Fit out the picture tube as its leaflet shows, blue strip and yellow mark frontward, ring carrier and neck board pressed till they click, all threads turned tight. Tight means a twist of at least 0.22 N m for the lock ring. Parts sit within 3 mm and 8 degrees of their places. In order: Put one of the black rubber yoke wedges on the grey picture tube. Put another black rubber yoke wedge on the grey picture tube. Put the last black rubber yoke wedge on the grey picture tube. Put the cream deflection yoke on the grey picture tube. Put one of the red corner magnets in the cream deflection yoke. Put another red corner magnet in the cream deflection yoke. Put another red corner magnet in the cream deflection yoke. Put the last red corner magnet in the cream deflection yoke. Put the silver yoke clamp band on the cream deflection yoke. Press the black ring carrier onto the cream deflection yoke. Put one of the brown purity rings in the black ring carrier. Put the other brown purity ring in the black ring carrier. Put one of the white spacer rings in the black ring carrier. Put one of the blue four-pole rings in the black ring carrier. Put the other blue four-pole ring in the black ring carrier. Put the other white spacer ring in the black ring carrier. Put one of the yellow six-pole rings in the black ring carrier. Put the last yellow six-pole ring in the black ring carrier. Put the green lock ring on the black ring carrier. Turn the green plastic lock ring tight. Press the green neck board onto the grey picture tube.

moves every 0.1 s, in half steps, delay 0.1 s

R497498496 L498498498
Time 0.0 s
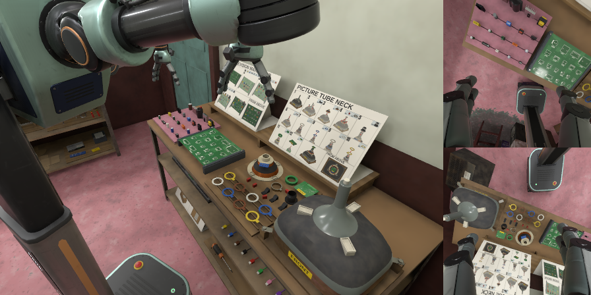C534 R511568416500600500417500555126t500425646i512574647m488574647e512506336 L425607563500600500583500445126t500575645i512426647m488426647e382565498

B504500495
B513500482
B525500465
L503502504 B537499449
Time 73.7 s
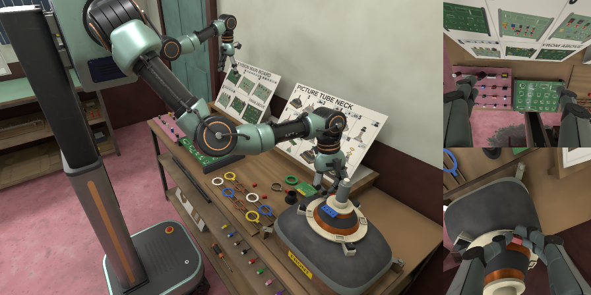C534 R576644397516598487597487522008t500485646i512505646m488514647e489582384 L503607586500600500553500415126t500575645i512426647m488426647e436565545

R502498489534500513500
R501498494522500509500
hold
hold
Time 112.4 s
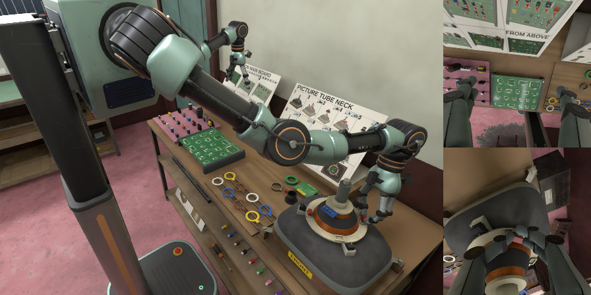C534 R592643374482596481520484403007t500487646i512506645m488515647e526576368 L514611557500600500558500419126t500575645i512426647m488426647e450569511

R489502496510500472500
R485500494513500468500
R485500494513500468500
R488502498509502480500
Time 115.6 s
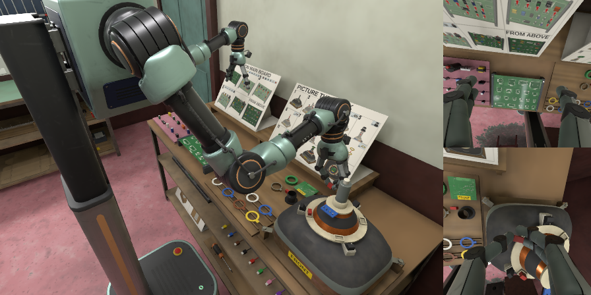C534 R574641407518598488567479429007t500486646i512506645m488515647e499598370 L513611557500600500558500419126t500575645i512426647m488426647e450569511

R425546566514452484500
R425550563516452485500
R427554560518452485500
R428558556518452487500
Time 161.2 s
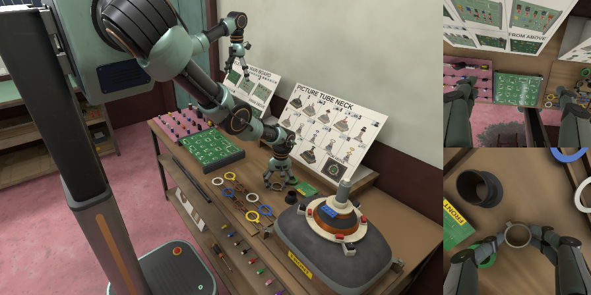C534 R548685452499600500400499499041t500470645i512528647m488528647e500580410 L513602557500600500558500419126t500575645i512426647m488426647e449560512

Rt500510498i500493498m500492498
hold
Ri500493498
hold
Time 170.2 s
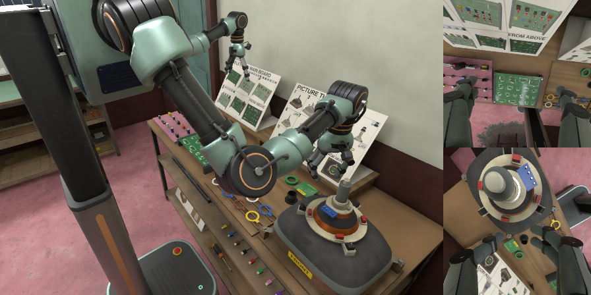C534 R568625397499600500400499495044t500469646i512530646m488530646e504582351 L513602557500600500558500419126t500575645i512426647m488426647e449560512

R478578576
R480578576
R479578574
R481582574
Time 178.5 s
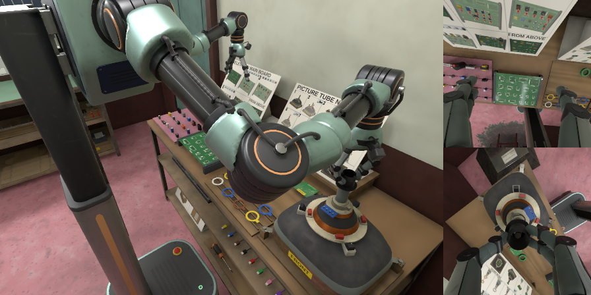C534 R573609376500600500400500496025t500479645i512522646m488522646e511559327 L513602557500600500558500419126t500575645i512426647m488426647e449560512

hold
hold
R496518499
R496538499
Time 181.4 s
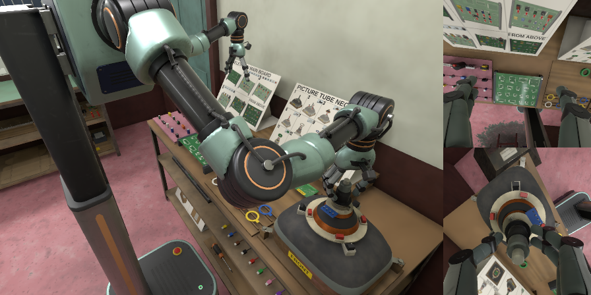C534 R573623376500600500400500497045t500468646i512530646m488531646e507568331 L513602557500600500558500419126t500575645i512426647m488426647e449560512

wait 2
R496472501
R496448501t500496500i500504500m500504500
R496438503
R493444509
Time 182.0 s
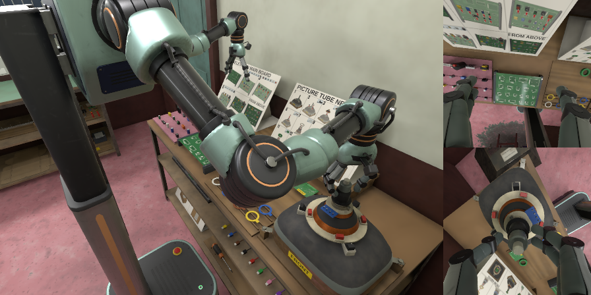C534 R573618376500600500400500497047t500468646i512531646m488532646e508565329 L513602557500600500558500419126t500575645i512426647m488426647e449560512

R490470528
R483502547t500499500
R471542559500502500500
R465564558500502500500
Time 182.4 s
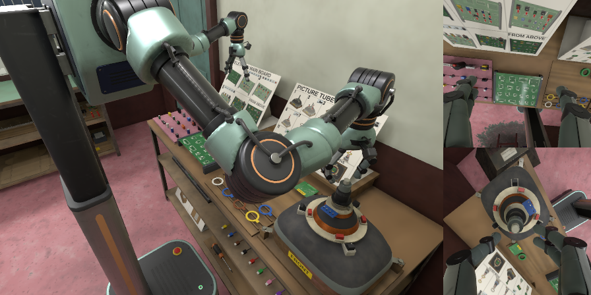C534 R572612381500600500400500497053t500464645i512534646m488534646e510566332 L513602557500600500558500419126t500575645i512426647m488426647e449560512

R466562544
R474546528
R486526512
R494508503
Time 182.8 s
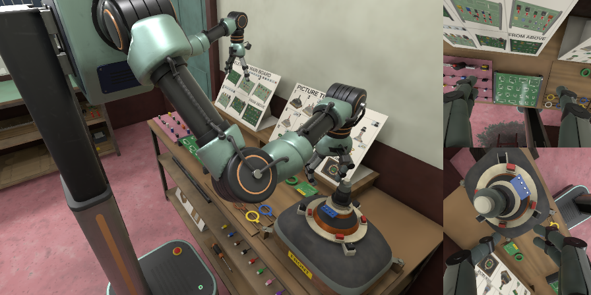C534 R566624391500600500400500497053t500464645i512534646m488535646e503578343 L513602557500600500558500419126t500575645i512426647m488426647e449560512

hold
hold
hold
hold
B498503502
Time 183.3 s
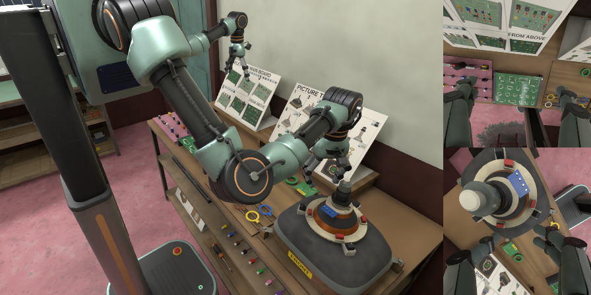C534 R565626392500600500400500497053t500464645i512534646m488535646e503579343 L513602557500600500558500419126t500575645i512426647m488426647e449560512

B493513508
B486527515
B480540522
B476549527
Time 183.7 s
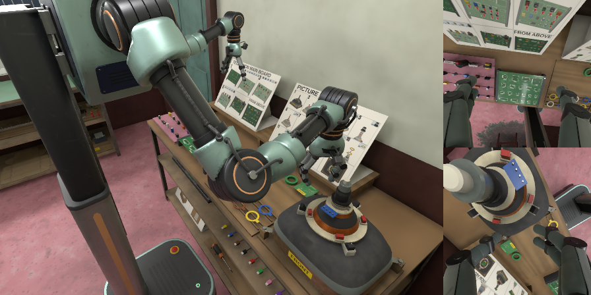C534 R560627399499600501400499495053t500464645i512534646m488535646e496579351 L503602562499600501560501420126t500575645i512426647m488426647e435560518

B473554531
B473551529
B476545526
B482535521
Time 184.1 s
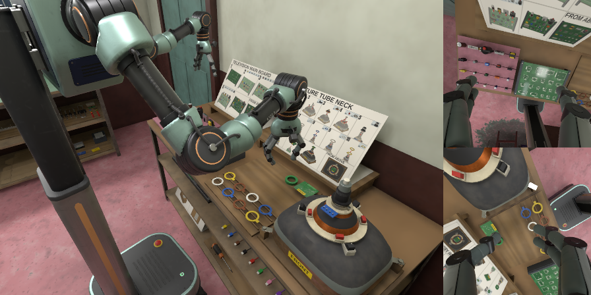C534 R539625421501600500401500487053t500464645i512534646m488535646e483579366 L469602581500600500566500425126t500575645i512426647m488426647e412560528

B489522514
hold
hold
hold
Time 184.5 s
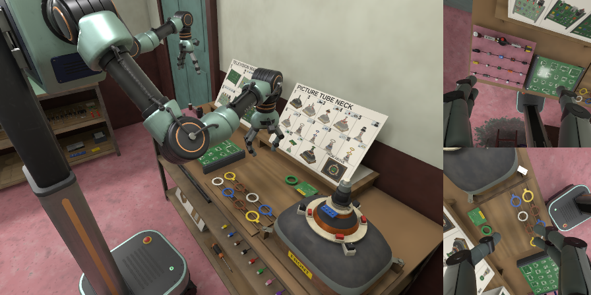C534 R528625432501600500402501483053t500464645i512534646m488535646e474579375 L452602588500600500569500428126t500575645i512426647m488426647e397559533

hold
hold
hold
hold
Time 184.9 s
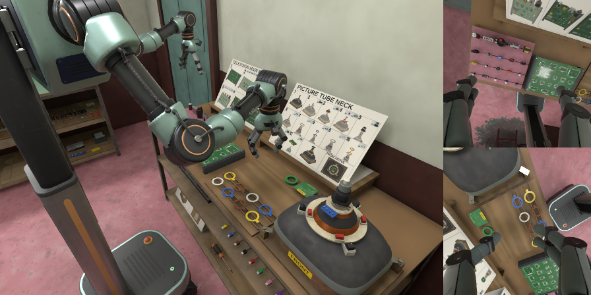C534 R530626431500600500401500483053t500464645i512534646m488535646e475579374 L454602586500600500569500428126t500575645i512426647m488426647e397560533

hold
hold
hold
R488518498
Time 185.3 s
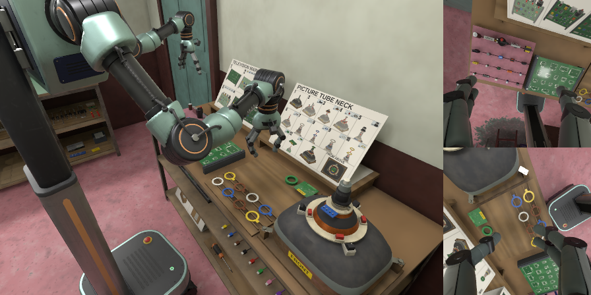C534 R530626431500600500401500483053t500464645i512534646m488535646e475579374 L453602587500600500569500428126t500575645i512426647m488426647e397560533

R475540498
R461566496500502500500
R455584497
R453592495500504500500
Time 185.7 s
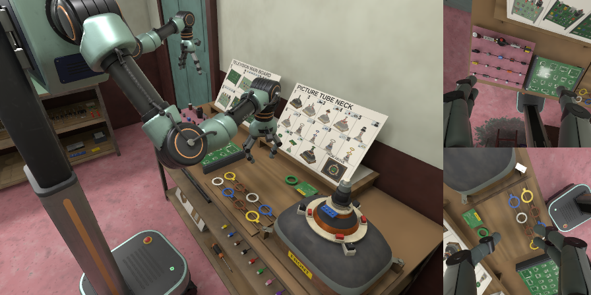C534 R524636430500600500401500484053t500464645i512534646m488535646e467584374 L453602587500600500569500428126t500575645i512426647m488426647e397560533

R451596496
R451594496
R453594495500502498500
R455594495
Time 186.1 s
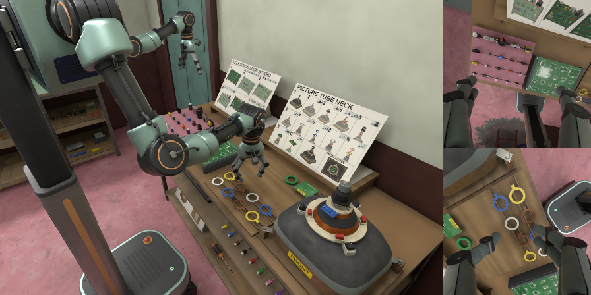C534 R516654430500600500401500485053t500464645i512534646m488535646e458589375 L454602587500600500569500428126t500575645i512426647m488426647e397560533

R459592496500502500500
R471572498500502500500
R484554499
R494528499
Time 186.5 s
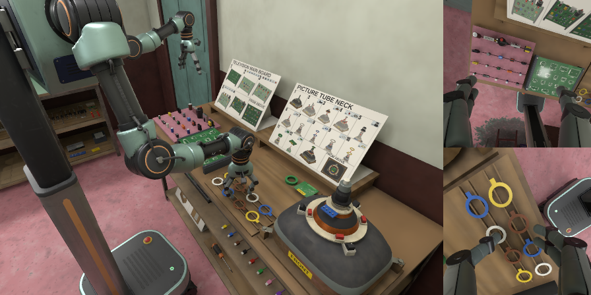C534 R508673429499600500401499487053t500464645i512534646m488535646e449593380 L453602587500600500569500428126t500575645i512426647m488426647e397560533

hold
hold
hold
hold
hold
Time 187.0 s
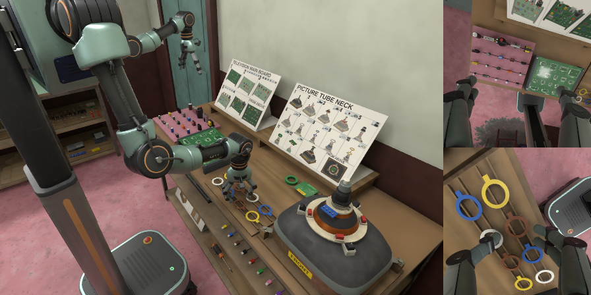C534 R507677429500600500401500487053t500464645i512534646m488535646e449593381 L453602587500600500569500428126t500575645i512426647m488426647e397560533

R500498498
R502498498
hold
hold
hold
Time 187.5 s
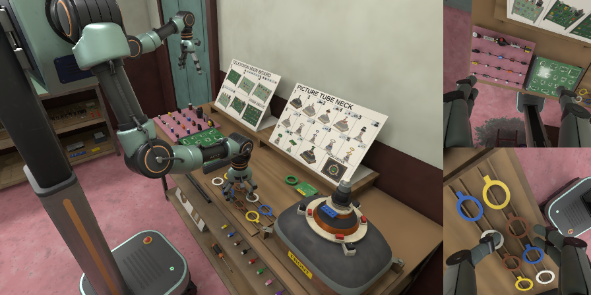C534 R508677429500600500401500487053t500464645i512534646m488535646e449593381 L453602587500600500569500428126t500575645i512426647m488426647e397560533

R496520499
R495540497
R498544498
R500532500
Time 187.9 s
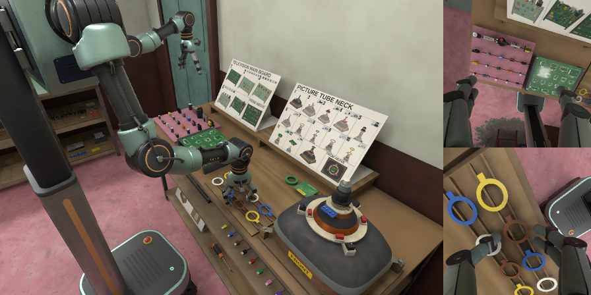C534 R507683428500600500401500487053t500464645i512534646m488535646e449594383 L453602587500600500569500428126t500575645i512426647m488426647e397560533

R498516500
hold
Rt500504500i500496500m500496500
Rt500505500
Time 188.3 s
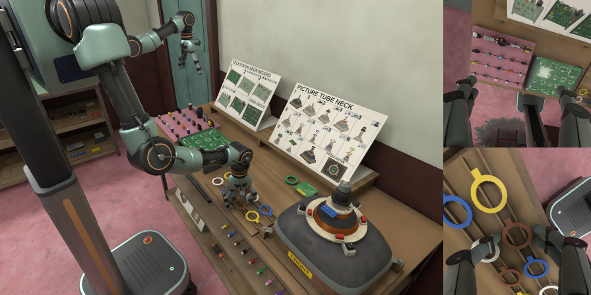C534 R508686429500600500401500487053t500464645i512534646m488535646e449594385 L453602587500600500569500428126t500575645i512426647m488426647e397560533

Ri500496501m500496501
Rt500505500i500496501m500496501
Rt500505500i500495500m500495500
Rt500505500i500495500m500495500
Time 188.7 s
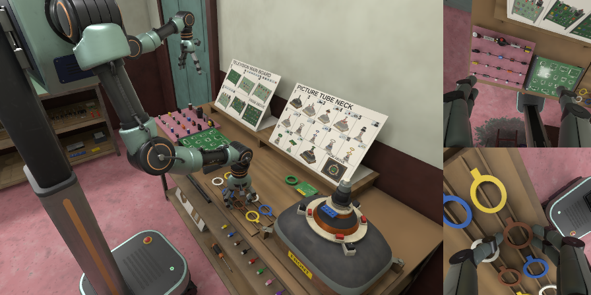C534 R507686429500600500401500487045t500469646i512532647m488531647e449594385 L453602587500600500569500428126t500575645i512426647m488426647e397560533

Rt500501500i500499500m500499500
Rt500508498i500494499m500494499
Rt500515495i500488497m500488497
Rt500520494i500483496m500483496
